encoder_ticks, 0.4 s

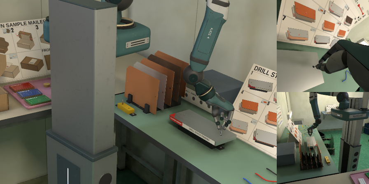R joints 52 69 125 -54 0, 321 -310 93, 3 -4 -100, 62 -79 5, 0, tips 15 40 124, 16 56 125, 6 45 63. Torso joints 930. Base. Camera -1028 -1142 849, 67 63 -38, 70 -72 5
2639,2837,3466,1435,2046,0,15,40,124,16,56,125,6,45,63,930,0,0,2048

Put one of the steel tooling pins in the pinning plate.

2635,2864,3446,1429,2049,0,17,47,122,17,51,123,6,45,63,930,0,0,2048
